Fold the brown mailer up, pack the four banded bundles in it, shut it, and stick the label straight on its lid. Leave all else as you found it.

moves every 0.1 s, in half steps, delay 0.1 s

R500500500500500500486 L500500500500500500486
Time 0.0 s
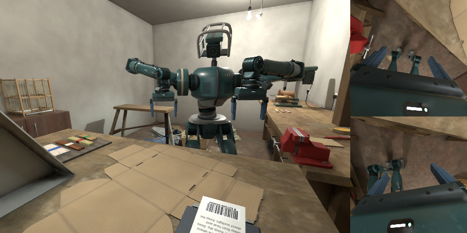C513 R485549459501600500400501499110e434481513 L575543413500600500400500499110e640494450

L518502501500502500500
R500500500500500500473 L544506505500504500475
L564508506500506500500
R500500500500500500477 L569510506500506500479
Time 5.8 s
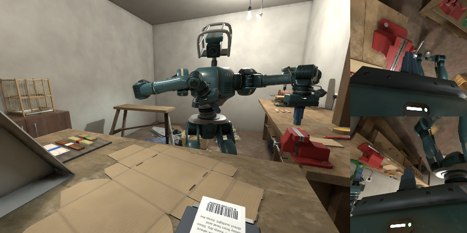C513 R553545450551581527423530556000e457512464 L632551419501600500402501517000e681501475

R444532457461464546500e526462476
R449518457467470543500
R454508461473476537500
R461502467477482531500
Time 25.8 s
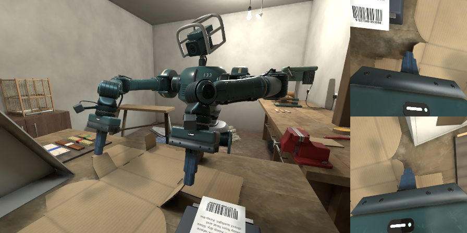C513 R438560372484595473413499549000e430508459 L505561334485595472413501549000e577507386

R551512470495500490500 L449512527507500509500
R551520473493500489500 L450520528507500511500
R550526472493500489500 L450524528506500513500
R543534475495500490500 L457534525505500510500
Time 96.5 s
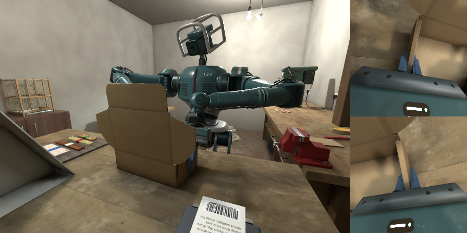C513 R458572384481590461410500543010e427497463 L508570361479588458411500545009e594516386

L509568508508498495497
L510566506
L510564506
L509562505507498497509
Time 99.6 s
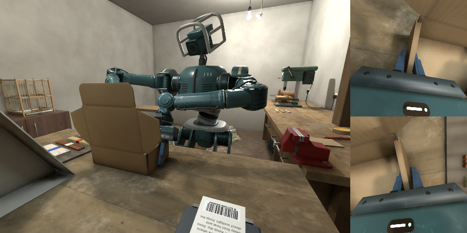C513 R431572394485590459407501536019e414497483 L483572374484590460408500538019e566516389

R497504501499500502510 L500500500500500500510
hold
hold
hold
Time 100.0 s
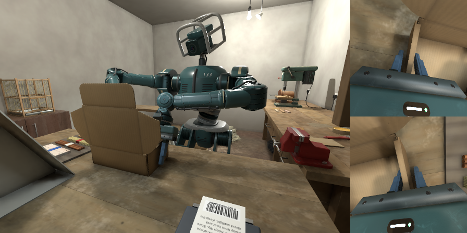C513 R431572394485590459407500536029e414497483 L483571374484590459408500538029e566516389

R499498502502500501503 L499496502500500500504
R501472510505502499500 L504472509505500499500
R503442518510502495504 L509444517512500496503
R506422525513502494500 L512428519513500494500
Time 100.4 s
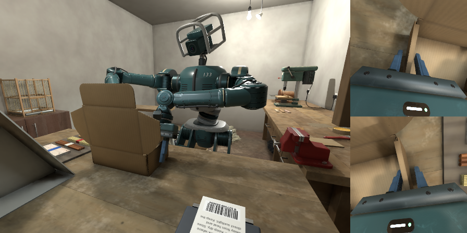C513 R431566396486592463407500537036e414495485 L483566375485592463408500538036e566513388

R508422526515502495505 L512428519514500492505
R507424523516502493500 L512430519516502493500
R505428522516504493500 L512434519515502495500
R504454516 L507458511509500496500
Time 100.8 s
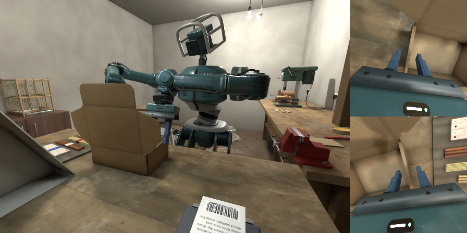C513 R432550402489596473408500538041e414488487 L486551380489596473408500539041e566506388

hold
L499500502
hold
R500500500
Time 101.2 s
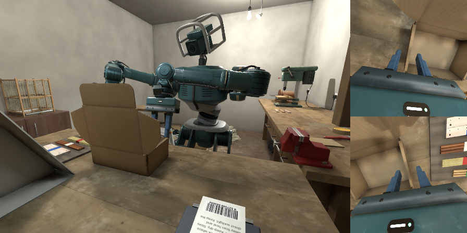C513 R433548403489596475408500539041e415487488 L486549380490596474408500539041e566505388

hold
R500498500
R499496502
hold
hold
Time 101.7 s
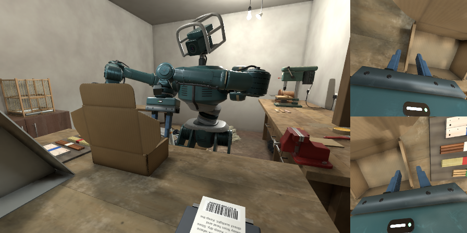C513 R433548403489596475408500539041e415487488 L486549380490596474408500539041e566505388

hold
R503500499502514497505 L526492504500500500505
R506500501503530495500 L553482509
R508500502504538493500e509490485 L568476508500498500500
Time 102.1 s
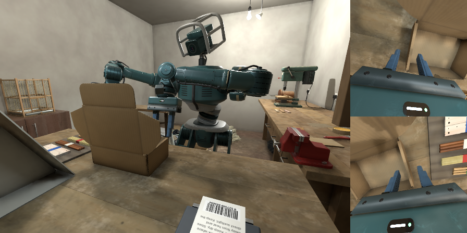C513 R433548403489597476411501545046e415487488 L489548381490596474408500539046e567505388

R508500502501538494500e509486489 L567478510500498500503
R505500503501538494500 L567480510
R508500502504538493505 L567480510
R508500502504538493500 L567482505
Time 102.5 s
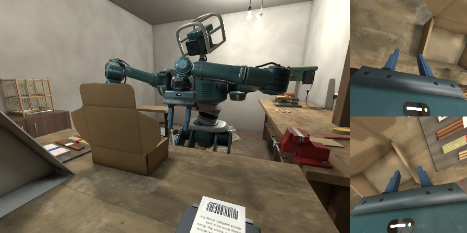C513 R435548404488598482429504570051e417485484 L505543383489596474408500538049e584503386

R508500502502538492500 L567484501501500498503
R507500504502538492500 L569486497501502498500
R506500501504538493505 L569486494498502499500
R506500501503538495500 L568490492498502499500
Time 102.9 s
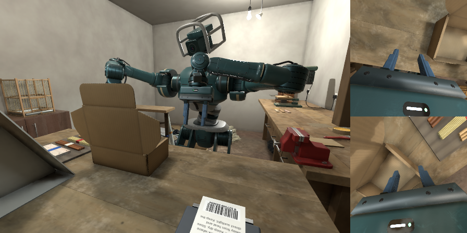C513 R436548404489599488451506587056e418484482 L519540383489596474408500539052e597502386

R508500502503538495503 L566490491500502500503
R508500502501538494500 L568490492500504500500
R508500502502538492500 L569490490
R507500504502538492500e507492492 L569490490498502499500
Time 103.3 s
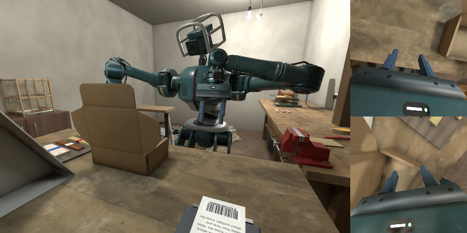C513 R438548404491599492477505597059e419484480 L533538381488596473409500541055e612503390

R505500503504538493505 L567490489500504500503
R506498501504536493500 L566490491500504500500
R508500502502536492500 L567490489
R506500501501538494500 L569490490497502501500
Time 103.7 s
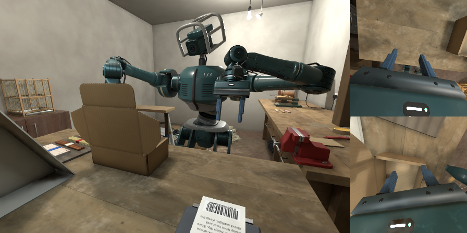C513 R439547405495600497501503600064e420483479 L546536379487595473410500543058e623503394

R505500503503538495505 L568490492
R508500502504538493500 L568490492498504499500
R507500504504536493500 L564490490500504500505
R503500502500522496500 L541494494500502500500
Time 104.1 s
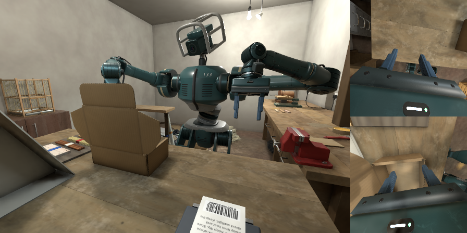C513 R440547406500600500531500595069e421483478 L561533377486595472411500545058e639505406

hold
R498500499500502500500 L500500500
hold
hold
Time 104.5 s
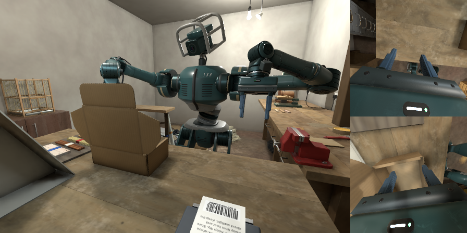C513 R440547406500600500535500594069e421483478 L563533377486595472411500545063e640505407

hold
L498500499500500500503
hold
L500500500500500500494
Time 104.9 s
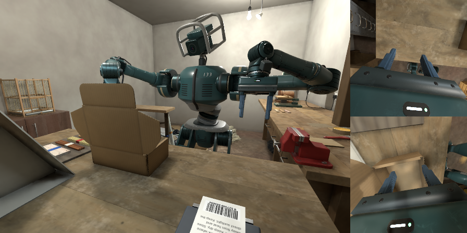C513 R440547406500600500535500594069e421483478 L563533377486595472411500545066e640505407

hold
hold
hold
L500498500
hold
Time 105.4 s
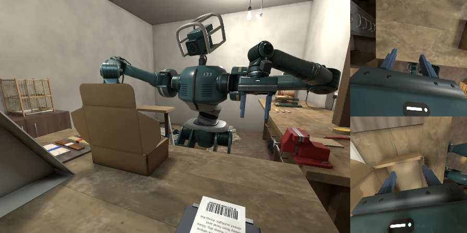C513 R440547406500600500535500594069e421483478 L563533377486595472411500545060e640505407

hold
hold
B500498500
B502494499
R500502500 B505487498
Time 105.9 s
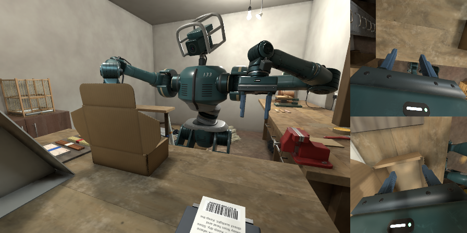C513 R440547406500600500535500594069e420483478 L563533377486595472411500545060e639505407

B508479497
B511472496
B513468495
B513466494
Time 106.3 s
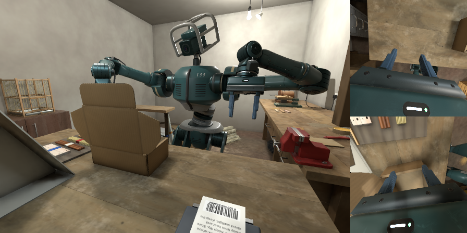C513 R427548408500600500536500593069e408483480 L550533378486595472411500546060e627505407

R500500500 B513465495
B513466495
B513468495
B511473495
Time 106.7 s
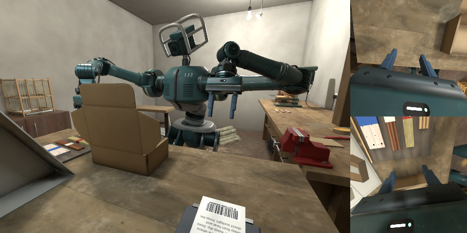C513 R413548411500600500537500593069e396483483 L535533379486595472412500548060e614505407

B509478497
B506485498
B503492499
hold
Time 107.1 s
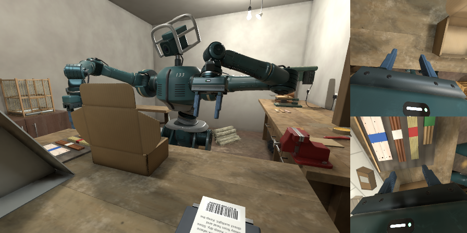C513 R402548413500600500538500592069e385483486 L524533380485595473412501548060e602505407

hold
hold
hold
R494500499
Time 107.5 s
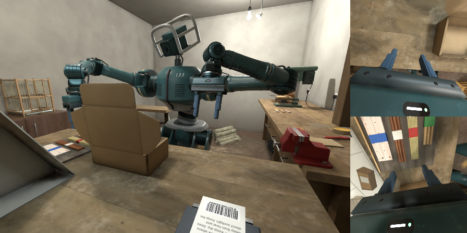C513 R403548413500600500538500592069e385483486 L525533380485595473412500548060e602505407

R464500490500502500500
R430502481500506500500
R409502476500508500500
R409504476500508500500
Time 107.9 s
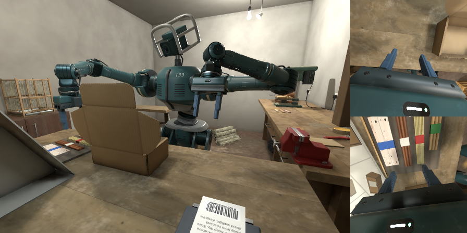C513 R391548410500600500541500591069e385486484 L524533380485595473412500548060e602505407

R412510475500506500500
R418522477502506501500
R442548484
R472568492499502502500
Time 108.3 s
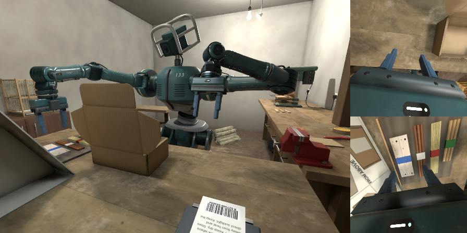C513 R375553405501600501545499589069e387492479 L524533380485595473412500548060e602505407

R489552498
R498520499
hold
hold
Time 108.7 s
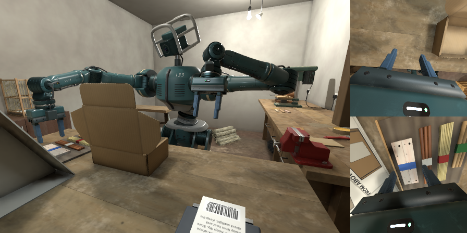C513 R374559405500600500545500589069e386495478 L525533380485595473412500548060e602505407

hold
hold
R499536497500504500500
R499570495500506500500
R499570495
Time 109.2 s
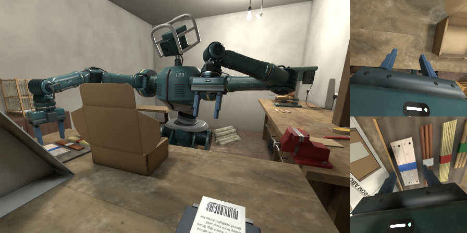C513 R374564404500600500547500588069e386496478 L525533380485595473412500548060e602505407

R499542497
R500518500
hold
R501512503503500499490
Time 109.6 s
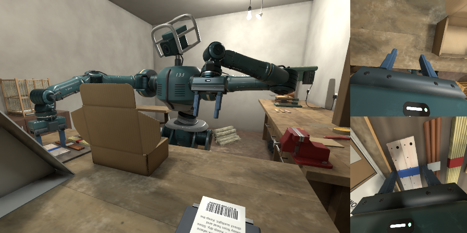C513 R373570403500600499548501588068e387501477 L525532380485595472412500548060e602504407

hold
hold
hold
R505512508505500499489
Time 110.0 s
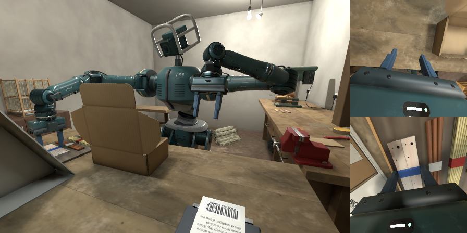C513 R373570403499600498548502588059e387501477 L525533380485595473412500548060e602505407

hold
hold
hold
R501486505504500498493
R502444504e504466505
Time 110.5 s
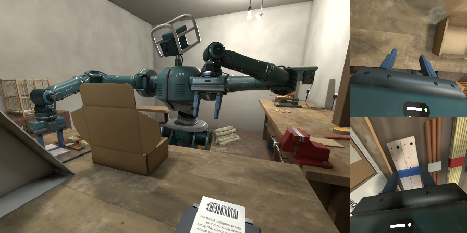C513 R373571403499600499548501588055e387501476 L525533380485595473412500548060e602505407

R500426500
R503452499
R500490500500500500500
hold
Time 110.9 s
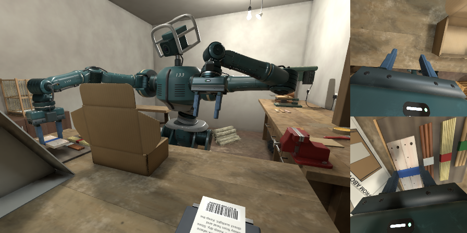C513 R374560404500600500548500588055e387495477 L525533380485595473412500548060e602505407

hold
R508458502
R519422507500498500500
R550424514500494500500
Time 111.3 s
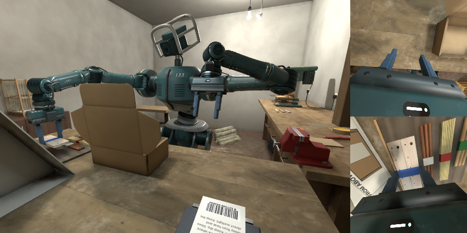C513 R374555404500600500548500588055e387491478 L524533380485595473412500548060e602505407

R581462525500490500500
R597488528500488500500
R601496526501490498500
R606498514501492498500
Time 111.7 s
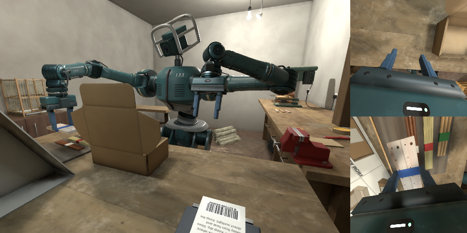C513 R391548409499600500542500591055e385486484 L524533380485595473412500548060e602505407

R608500499501492498500e516482484
R605500484e528484465
R603502473500498500500e538486453
R602500463e545490445
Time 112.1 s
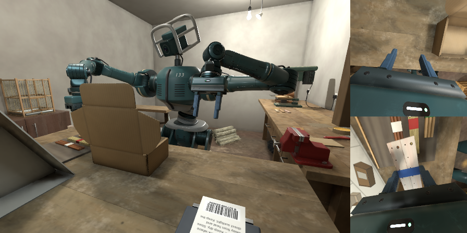C513 R412548408500600501538499593055e391483478 L524533380485595473412500548060e602505407

R601500460e550492444
R599498459
R597500458498500499500
R597500458
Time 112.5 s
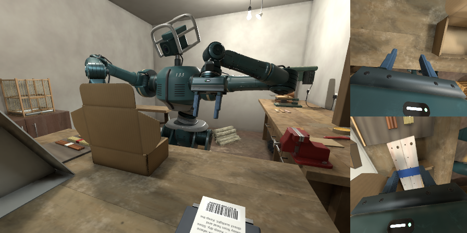C513 R433548400500600501538500593055e402482465 L524533380485595473412500548060e602504407

R599500459
R599498459
R593500462
R559500475
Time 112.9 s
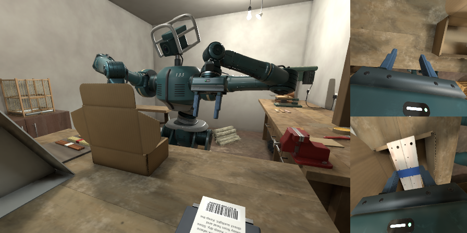C513 R454548392500600501538500593055e417484454 L524533380485595473412500548060e602504407

hold
hold
hold
R500542500
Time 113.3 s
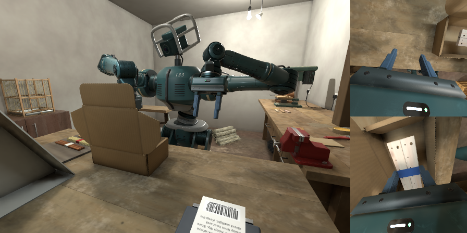C513 R459548390500600500538500593055e419484453 L524533380485595473412500548060e602504407

R500586500e499534490
R499610502
R499600502
R501576503
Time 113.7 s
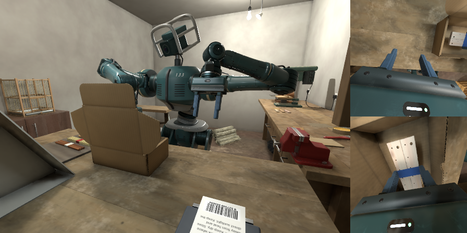C513 R459562390500600500538500593055e419490451 L524533380485595473412500548060e602504407

R500548500
R500522500
hold
hold
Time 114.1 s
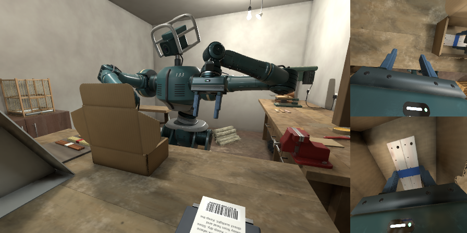C513 R459572390500600500538500593055e419496450 L525532380485595473412500548060e602504407

R500506500500500500515
R500506500500500500504
hold
hold
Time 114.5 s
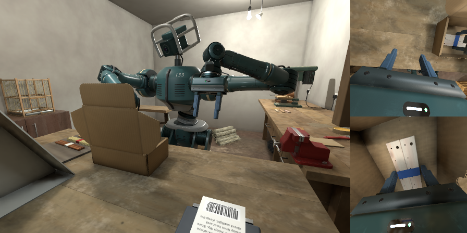C513 R459573390500600500538500593059e419496450 L524533380485595473412500548060e602505407

R500498500500500500511
R498500499
hold
hold
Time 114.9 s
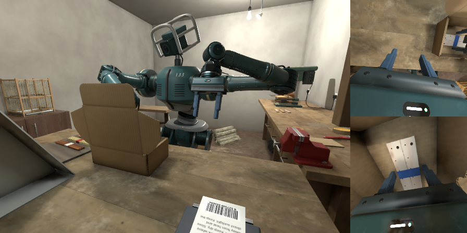C513 R459573390500600500538500593070e419496450 L524533380485595473412500548060e602504407

R500492500
R502454501
R501414503
R497392505
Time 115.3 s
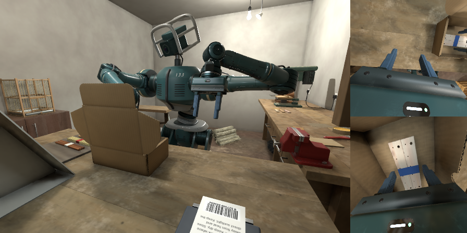C513 R459565390500600500538500593070e419492451 L524533380485595473412500548060e602504407

R487396511
R457424521
R423456531e443468545
R403484537e431480552
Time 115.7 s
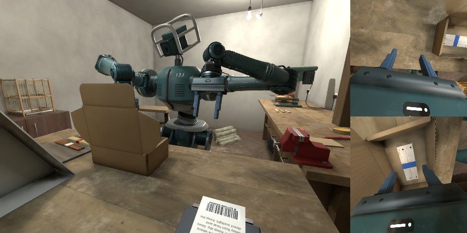C513 R451548394500600500538500593070e411483458 L525533380485595473412500548060e602504407

R396494541
R398500542
R398502542
R398502542
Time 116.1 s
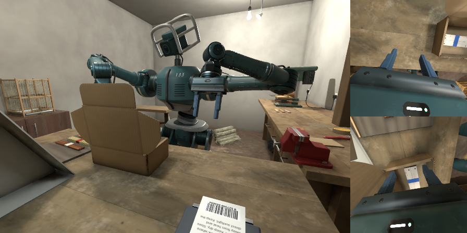C513 R429548403500600500538500593070e397482470 L524533380485595473412500548060e602504407

R395502542502500501503
R396500541
R396500541500502500486e461504558
R396500538500506500500e467502555
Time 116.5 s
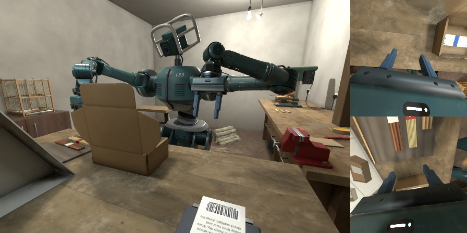C513 R408548411500600500538500592069e387483483 L524533380485595473412500548060e602504407

R396502533500510500477
R397506532502514501500
R404518529502516501491
R430548519502512501500
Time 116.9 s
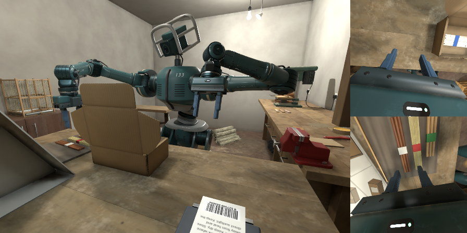C513 R386549417500600500546500589042e381486492 L524533380485595473412500548060e602505407

R461574511500506500500
R485560505
R495524501
hold
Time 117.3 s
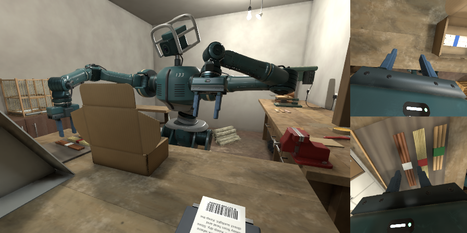C513 R381560419501600500549500587042e380491493 L524533380485595473412500548060e602505407

hold
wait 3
R503498499
hold
hold
